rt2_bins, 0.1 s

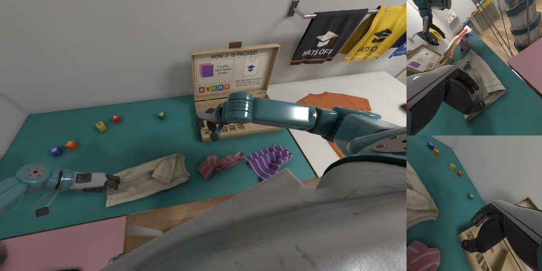R 416 -198 943, 1 0 -100, 97 24 1, 47, tips 15 16 124, 21 78 125, 4 77 125. L 424 226 806, -2 -8 -100, 11 99 -8, 28, tips 15 -25 124, 21 -68 125, 4 -69 125. Base. Head -26 56. Camera 109 -32 1424, 50 -25 -83, -44 -90 0

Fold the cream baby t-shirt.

0 128 128 128 128 128 128 131 128 128 128 128 128 128 128 128 128 129 128 127 128 128 128 181 128 128 128 128 128 128 128 128 128 128 128 128 128 128
